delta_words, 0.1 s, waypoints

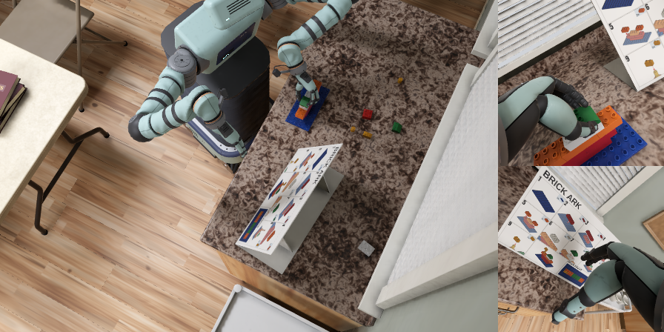R -124 1579 617, 0 100 0, 69 0 -73, 81, tips 13 -10 103, 18 89 104, 3 90 105. L 118 1768 848, -11 92 -37, -85 11 51, 27, tips 13 -19 104, 18 -57 105, 3 -61 105. Base. Camera 1870, -4 95 32, 100 5 0

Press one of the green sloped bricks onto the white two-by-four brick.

R left 1 away 1 tipaway 0 L up 17 tipnear 1 open 19t500509500i500488501m500491500 B500500500
